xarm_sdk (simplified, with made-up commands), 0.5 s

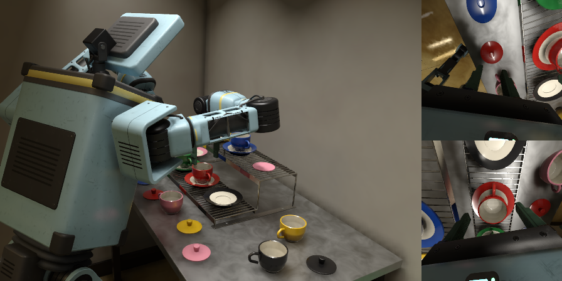R 455 -160 148, 1 -2 -100, -96 27 -2, 100. L 308 -22 144, 0 -1 -100, 50 -87 1, 40. Base. Camera -662 -858 666, 81 49 -32, 53 -85 3
right.set_servo_cartesian([454.9, -159.7, 147.7, -179.1, -0.7, -106.0])
right.set_gripper_position(774)
left.set_servo_cartesian([308.3, -22.1, 143.5, 179.6, 0.4, 30.0])
left.set_gripper_position(306)
base.move(0.0, 0.0, 0.0)

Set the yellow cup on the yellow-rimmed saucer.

right.set_servo_cartesian([419.9, -266.7, 177.8, -177.4, -6.1, -96.2])
left.set_servo_cartesian([308.1, -22.3, 143.5, 179.6, 0.4, 30.0])
base.move(0.0, 0.2, 0.0)
